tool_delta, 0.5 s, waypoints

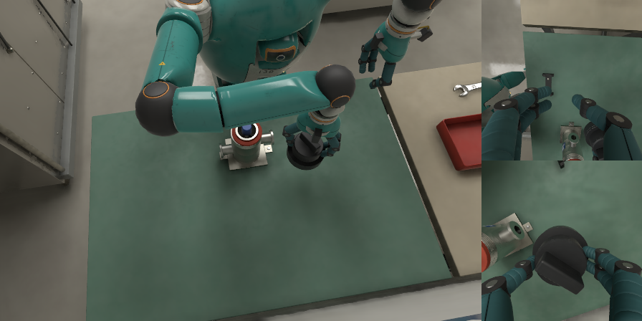R 159 686 329, 1 100 -1, 97 -1 -23, 63, tips 0 -43 145, 12 37 147, -12 38 146. L 309 618 484, -1 100 0, 15 0 -99, 30, tips 0 24 145, 12 -23 146, -12 -23 147. Base. Camera 833, -1 92 39, 100 1 0

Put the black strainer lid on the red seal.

R493388406501500498485t500529494i500478496m500477496 L500500501500500500501t500500500i500500500m500500500 B500500500
